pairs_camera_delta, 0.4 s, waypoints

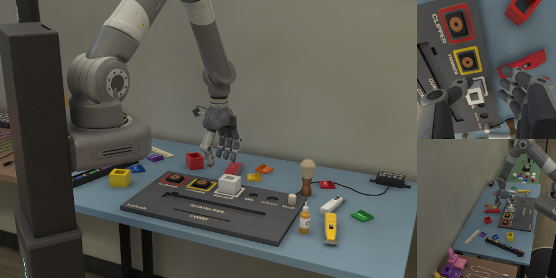R 33 58 1708, 0 94 34, 63 -27 73, 57, tips 0 -41 176, 30 39 178, 0 39 178, -30 39 178. Base. Camera 732, 0 -94 -33

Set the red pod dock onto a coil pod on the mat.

position x=-68 y=-35 z=+130 rotation rx=-0.3 ry=+24.3 rz=+8.6 grip=-1 thumb thumb_x=+0 thumb_y=+0 thumb_z=+0 index index_x=+0 index_y=+0 index_z=+0 ring ring_x=+0 ring_y=+0 ring_z=+0
